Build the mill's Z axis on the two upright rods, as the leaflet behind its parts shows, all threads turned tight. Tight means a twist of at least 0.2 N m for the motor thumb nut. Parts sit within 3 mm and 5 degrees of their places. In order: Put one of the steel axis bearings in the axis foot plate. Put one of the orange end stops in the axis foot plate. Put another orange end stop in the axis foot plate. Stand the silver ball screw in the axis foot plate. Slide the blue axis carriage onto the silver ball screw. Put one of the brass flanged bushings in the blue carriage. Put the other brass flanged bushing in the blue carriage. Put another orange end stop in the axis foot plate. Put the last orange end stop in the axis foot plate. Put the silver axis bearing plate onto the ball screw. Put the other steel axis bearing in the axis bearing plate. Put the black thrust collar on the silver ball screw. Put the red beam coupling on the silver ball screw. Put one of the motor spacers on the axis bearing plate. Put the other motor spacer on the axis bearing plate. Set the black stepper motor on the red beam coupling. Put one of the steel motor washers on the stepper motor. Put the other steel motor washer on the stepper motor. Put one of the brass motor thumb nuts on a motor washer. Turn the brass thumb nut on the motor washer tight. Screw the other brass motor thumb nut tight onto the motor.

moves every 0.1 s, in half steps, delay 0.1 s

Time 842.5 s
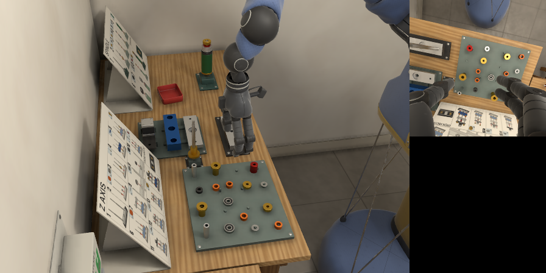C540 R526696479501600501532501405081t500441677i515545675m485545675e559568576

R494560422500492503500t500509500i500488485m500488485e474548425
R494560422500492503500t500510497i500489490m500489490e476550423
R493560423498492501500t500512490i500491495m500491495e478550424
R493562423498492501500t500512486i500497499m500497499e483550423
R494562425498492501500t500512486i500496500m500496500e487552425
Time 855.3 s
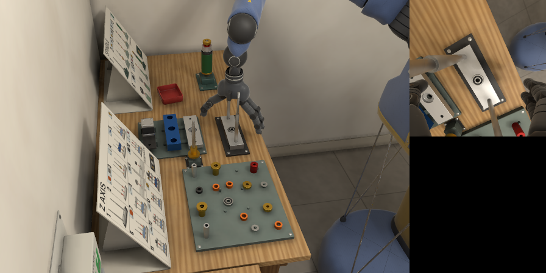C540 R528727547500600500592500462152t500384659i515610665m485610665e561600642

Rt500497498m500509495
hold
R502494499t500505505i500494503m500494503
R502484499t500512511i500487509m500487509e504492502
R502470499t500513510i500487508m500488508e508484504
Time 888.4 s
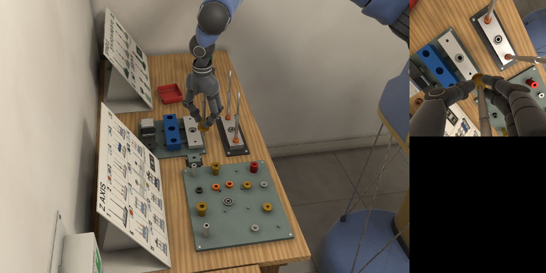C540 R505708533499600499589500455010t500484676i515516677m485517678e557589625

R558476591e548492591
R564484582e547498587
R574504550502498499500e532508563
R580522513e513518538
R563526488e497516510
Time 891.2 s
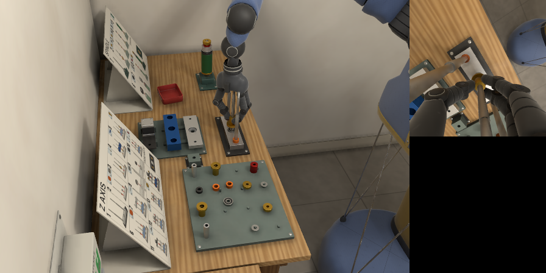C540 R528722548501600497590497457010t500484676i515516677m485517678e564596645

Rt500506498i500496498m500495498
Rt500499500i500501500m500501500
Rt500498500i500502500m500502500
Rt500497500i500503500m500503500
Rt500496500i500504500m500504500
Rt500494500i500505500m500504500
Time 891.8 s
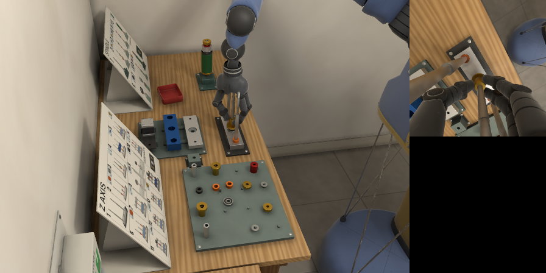C540 R527723548501600497590497457017t500481676i515520678m485521678e564597645

Ri500503500
Rm500501500
hold
Rm500499500
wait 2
R503482498
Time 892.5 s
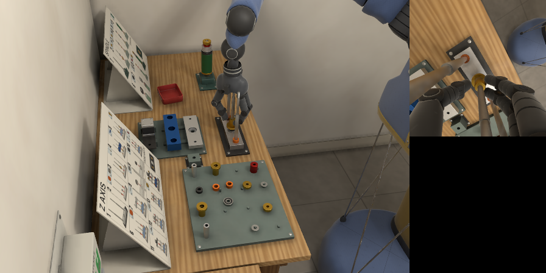C540 R527723548501600497590497457025t500475676i515523678m485523678e564597645

R503462498
R503436498
R502416499e522458503
R502406499
R498404497
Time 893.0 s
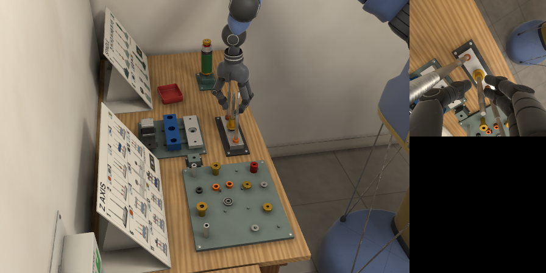C540 R528706548501600497590498457025t500475676i515523678m485523678e569588647

R486406498503494500500
R468412497504488502500t500495500i500505500m500505500e514454482
R439432495504480505500t500487500i500513500m500513500e503458468
R414458494504472509500m500513500e490474460
R405502496506468511500i500509500e475498456
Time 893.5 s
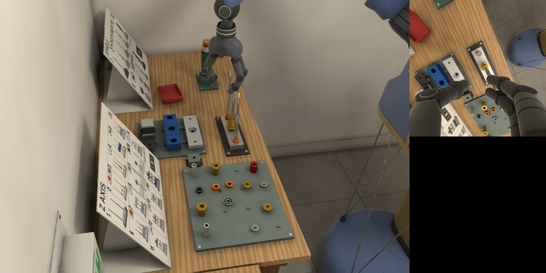C540 R515687547498600499595502470045t500465676i515533678m485533678e572577641

R408542496506468511500e466518461
R413568497504470512500e461534467
R419578498501472512500e461542474
R423582497501472512500
R423582497501472512500e459568485
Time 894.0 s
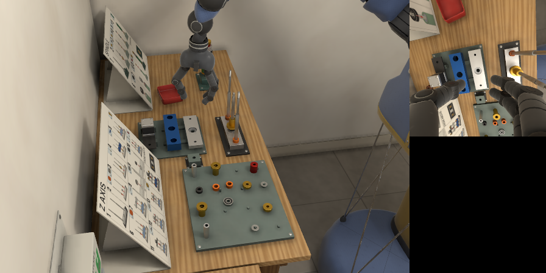C540 R491703547490600500600510497052t500462676i515536678m485536678e562584631

R426580498500474513500e459584495
R432576498500476513500
R449556498500482510500
R469534498500488507500
R488514497
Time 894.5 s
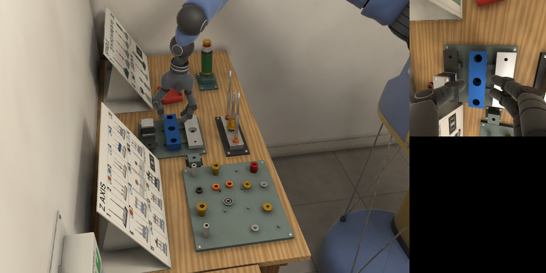C540 R475720546484599498597516516052t500462676i515536678m485536678e555598628

hold
hold
hold
R500514497
R499530496
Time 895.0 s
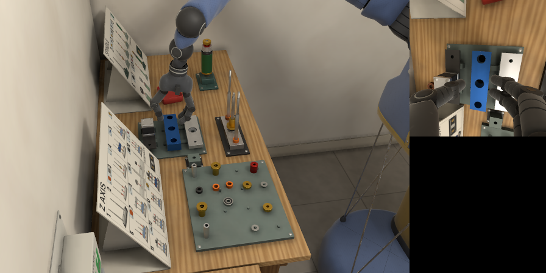C540 R475721546483598497597517517052t500462676i515536678m485536678e554599628

R501542494
R502544496
R502534499
R502520499
hold
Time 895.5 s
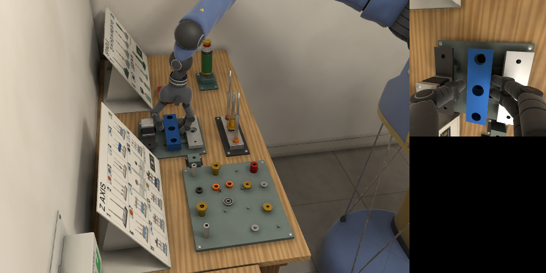C540 R474731545483598497597517517052t500463676i515537678m485537678e552605627

R503502500
Rt500504500i500497500m500496500
Ri500491500m500495500
Rt500504500i500496500m500501500
Rt500501500i500501500m500499500
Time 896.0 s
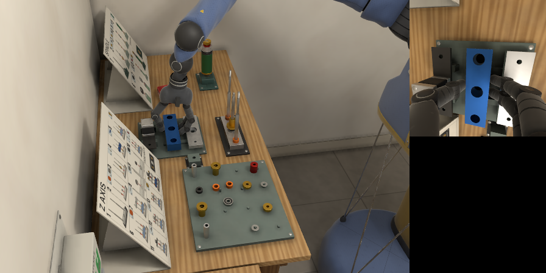C540 R474732545483599497597517516047t500464677i515533678m485534678e552605627

Rt500511497i500495498m500493498
Rt500520494i500487496m500485496
R503496498t500527491i500480495m500480495
R503496498i500481495
Ri500481495m500480495
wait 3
R503482498
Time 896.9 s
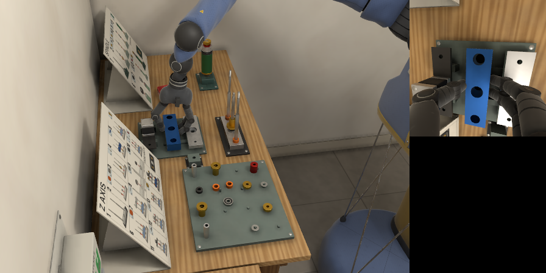C540 R474732545483599497597517516043t500467676i515532677m485532678e552605627

R504466499e506484501
R514446499e513472508
R530428500e520464517
R550414500e527462530
R564408502e533456535
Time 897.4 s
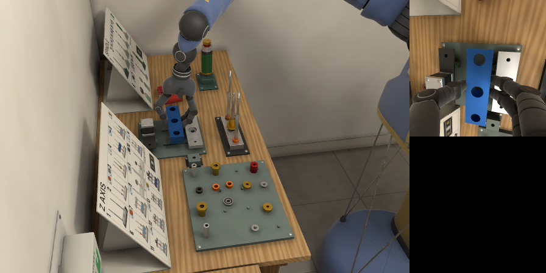C540 R480719546482598497597518517043t500468676i515533678m485533678e557597631

R571408505e537456537
R572408504e539456536
R572408504e539456533
R571406502e541456532
R572406504e543458531
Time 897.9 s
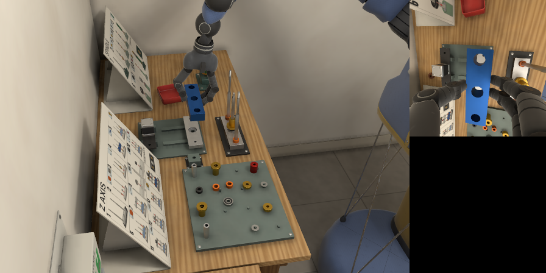C540 R499696548482598497597518517043t500468676i515533678m485533678e568584641

R574408502e543460531
R574408502e544460529
R575412504e546462528
R585424504e545470531
R595440504e547470533
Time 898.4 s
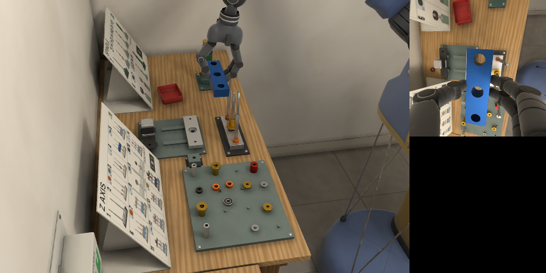C540 R518675550482598498597519516043t500468676i515533678m485533678e580573649

R601466505e553460528
R596488506e547468527
R574502502e527490523
R546506501e512506519
R522506499e504508512
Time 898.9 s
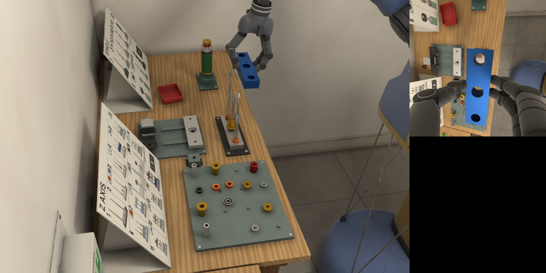C540 R539672552482598498597518516043t500468676i515533678m485533678e589567654

Ri500479494m500478493e502506509
R503494498499500498500
R503492498
R502494499
R488496497499500498500
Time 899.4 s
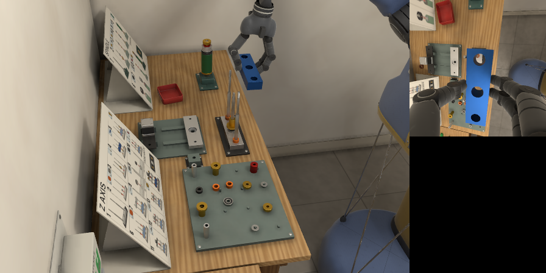C540 R540673552483598497597517516043t500468676i515533678m485533678e590568655

R472500493498498497500
R451514491496498498500e478518494
R443534490496500498500e470526490
R461562494e465538493
R488586497e464550502
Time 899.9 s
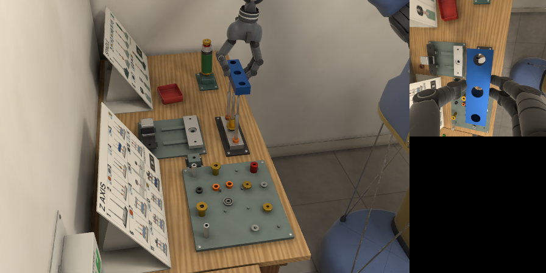C540 R528681550486599495598515516043t500468676i515533678m485533678e583573652

R503598500498500501500e466554505
R506600501e467554502
R504598499e466554498
R504590499e469552498
R504570499
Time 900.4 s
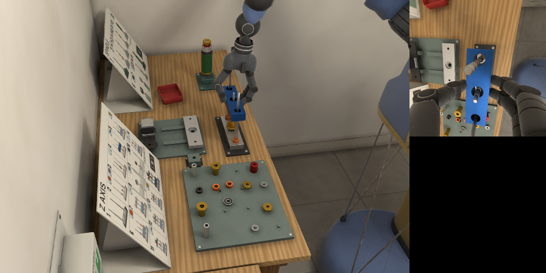C540 R528709550486599495597515516043t500468676i515533678m485533678e574585651

R504544499
R504528499
R504520499
R503522500e490536510
R501524502e488554517
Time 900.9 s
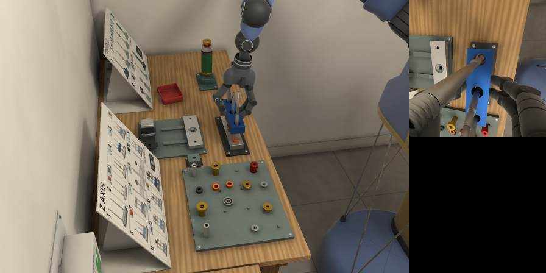C540 R528718550485599494597515517043t500468676i515533678m485533678e570592651

R501524502
R501516502
hold
hold
hold
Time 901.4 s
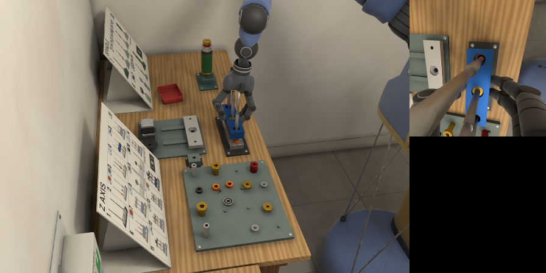C540 R528723551485599494597515517043t500468676i515533678m485533678e568598652

R502498499t500512497i500489498m500489498
Rt500501500i500499500m500499500
Rt500499500i500501500m500501500
Rt500497500i500503500m500503500
Rt500497500i500503500m500503500
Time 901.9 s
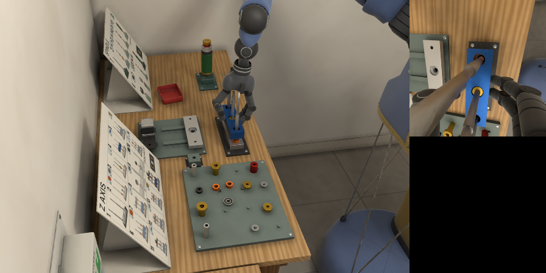C540 R528723551485599494597515517048t500465676i515535678m485535678e568598652

Rt500497500i500504500m500504500
Ri500502500
Rt500497500m500502500
hold
hold
R503490498t500499500
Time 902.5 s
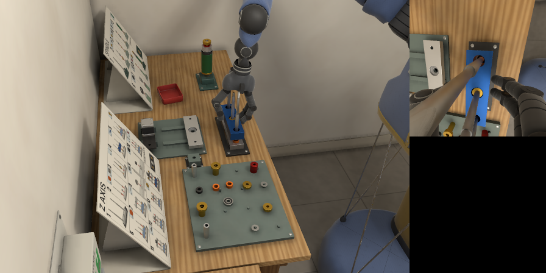C540 R528723551485599494597515516055t500461676i515538678m485539678e568598652

R502476499
R502452499
R502424499
R503402498e529452506
R502392496e531446505
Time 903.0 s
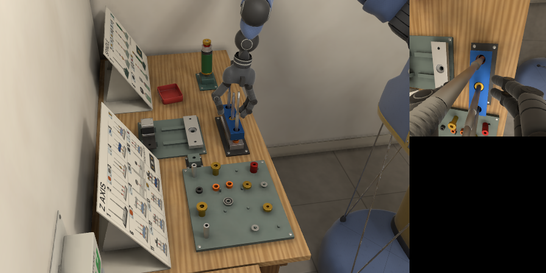C540 R528712551485599494597516516056t500460676i515538678m485539678e573591654

R502390496e531450505
R500392497e531454505
R510410497502504499500t500505500i500495500m500494500
R527436490502512499500
R541468482502522496500i500495500
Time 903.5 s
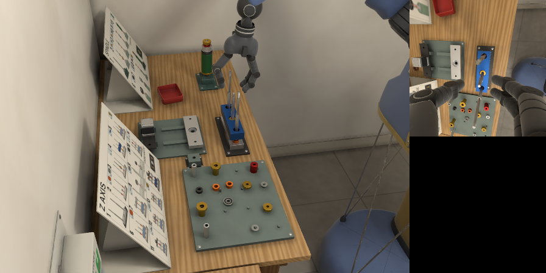C540 R529686550485599494598516514051t500463676i515536678m485536678e580579654

R547490473502532496500t500505499i500495499m500495499
R538506464502536496500t500501500i500499500m500499500
R522518456501536494500e470494453
R500524450501536494500m500501500
R485532446501536494500
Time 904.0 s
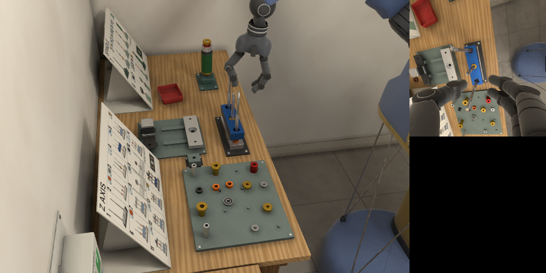C540 R538686542488599499598512485044t500466676i515532678m485532678e574576643

R474536442499536496500
R470538440499536496500
R469536441499536496500e455522436
R470536443498536497500e458524437
R471536441498536497500
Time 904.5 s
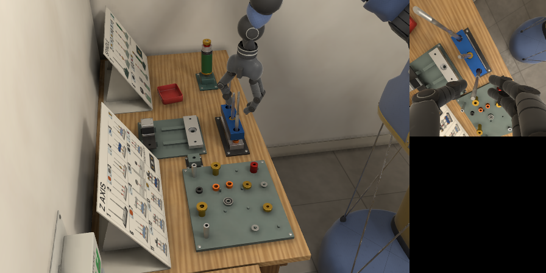C540 R530696527493600503588508453044t500466676i515532678m485533678e561580624

R470536440498536497500
R469538441499536498500
R469538441499536498500
R471536441496536498500
R471536441496536498500e470538450
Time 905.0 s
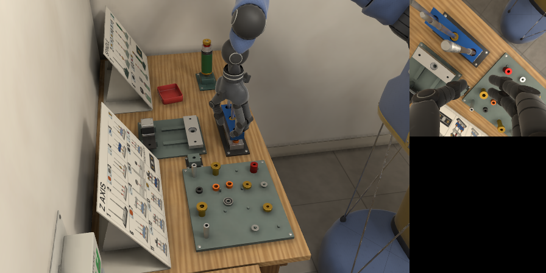C540 R522707511497600503568504427044t500466676i515532678m485533678e551589608

R470536443497536500500e473536447
R469536441497534500500e473540447
R475532449497530500500
R481522462497524500500
R491512477497514500500
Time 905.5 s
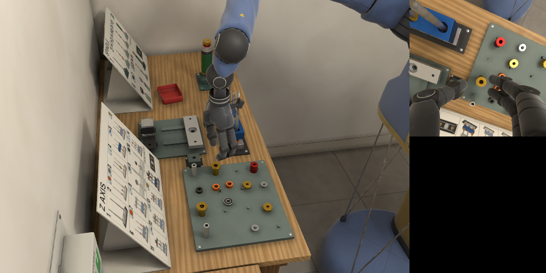C540 R514717497500600501543501410044t500466676i515532678m485533678e546598595

R497504490498506501500
hold
hold
hold
R501504502500510500500
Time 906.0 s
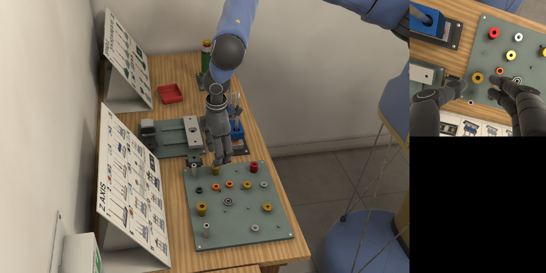C540 R513718495500600500538500408044t500466676i515532678m485533678e545599594

R502510503500520500500
R502518503500528500500
R502522503500528500500
R503532500500518500500
R503536500e492524496
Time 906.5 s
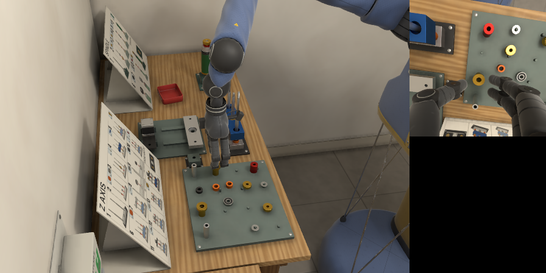C540 R513723496500600500520500402044t500466676i515532678m485533678e543605595

R502532499
R503520498
R504510499
hold
hold
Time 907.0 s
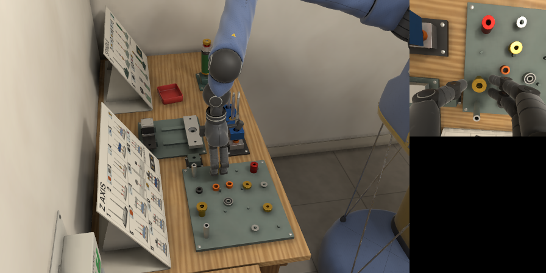C540 R513729496500600500519500402044t500466676i515532678m485533678e543607595

Rt500504500i500496500m500496500
Rt500511500i500488500m500488500
Rt500511500i500488500m500488500
Rt500511500i500488500m500488500
Rt500499500i500500499m500500499
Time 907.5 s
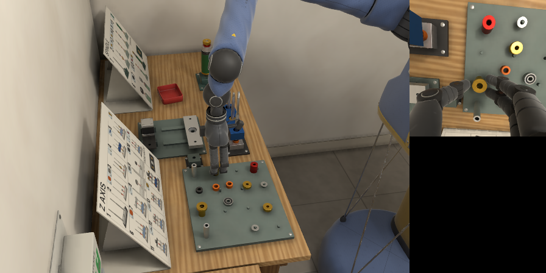C540 R513729496500600500519500402025t500476676i515523678m485523678e543607595

Rt500502499i500499499m500499499
R502498499t500506497i500496498m500496498
Rt500509497i500494498m500495498
Rt500507497m500495498
Rt500508498i500493498m500493498
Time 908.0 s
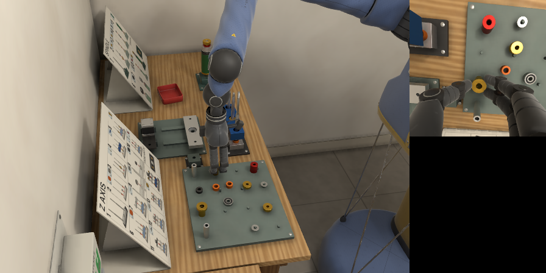C540 R513729496500600500519500402023t500477676i515522678m485522678e543607595

hold
hold
R502484499t500508497i500493498
R502468499
R503452500500502500500
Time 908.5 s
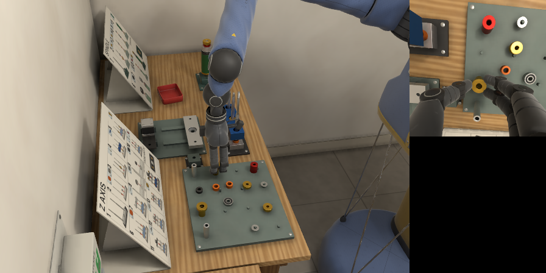C540 R513728496500600500519500402022t500477676i515521678m485522678e543606595

R506442505500506500500e512466506
R513430520500516500500e525434514
R518418534500528500500e531430532
R521410544500534500500e533440548
R523410548502536499500e539430543
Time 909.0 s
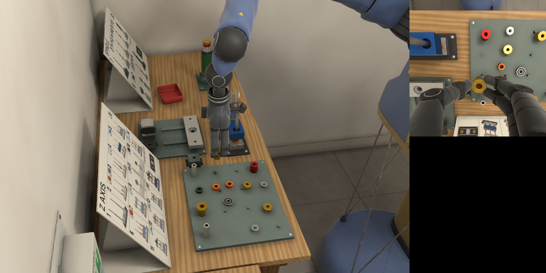C540 R516710501500600500504500400022t500477676i515522678m485522678e550591603

R523410548502536499500e543430541
R522408546502536499500e540448547
R522408546502536499500e537462553
R523410548502536499500e539460549
R523414548502534499500e550440540
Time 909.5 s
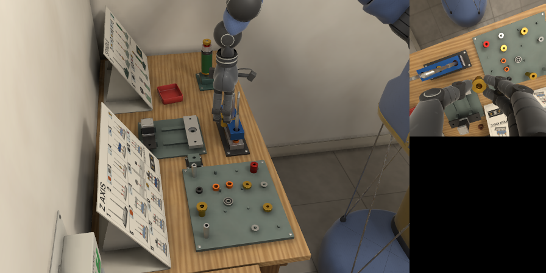C540 R521687515499600500471500404022t500477676i515522678m485522678e561576616

R524418549502534499500e554440539
R528430554502534499500e558442541
R530446560500532497500e556454548
R524466552500526497500e541476545
R517482537502516499500
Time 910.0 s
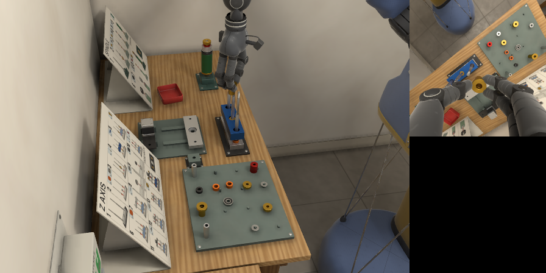C540 R527670530500600500444500417022t500477676i515522678m485522678e576562629

R510494517502508499500
hold
hold
R510500493501500502500
R517506490
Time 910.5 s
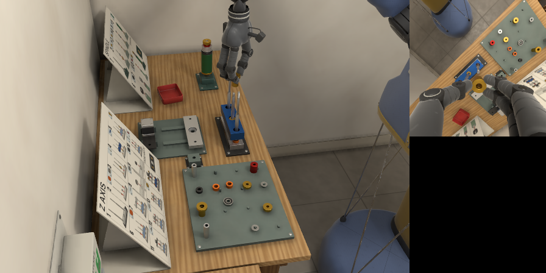C540 R529669533500600500439500421022t500477676i515522678m485522678e577562631

R519514488501500502500
R516522491
R510526493
R505530496
R503548498e481524502
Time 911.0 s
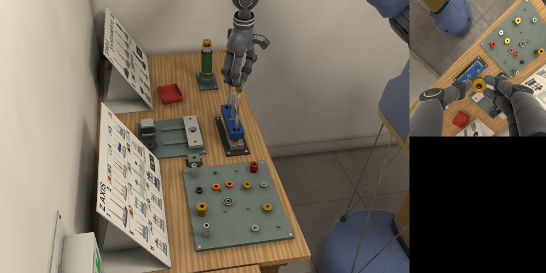C540 R532674531499600501439500421022t500477676i515522678m485522678e574565630

R503568500e476534501
R503578500e470544503
R502576499499500498500e471546504
R502560499
R504546499
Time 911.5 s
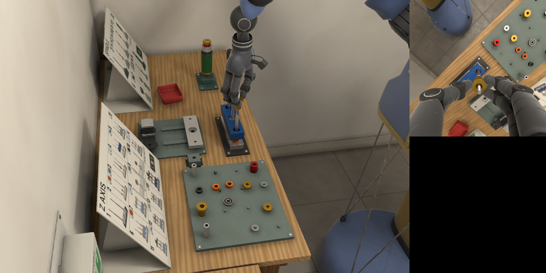C540 R532693532501600501439501421022t500477676i515522678m485522678e567574629

R504546499
R503552500500500503500e480532500
R502544499502500506500e485520494
R503526498504500512500
R505512496508500524500
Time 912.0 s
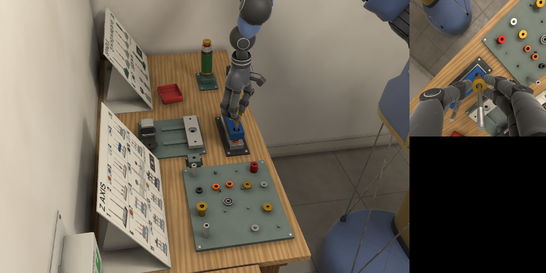C540 R532706532498600501439500421022t500477676i515522678m485522678e564579627

R508506497512500533500
R506506495513500538500
R505508496513500538500
R505508496513500535500e486478428
R505508496513500530500e487480425
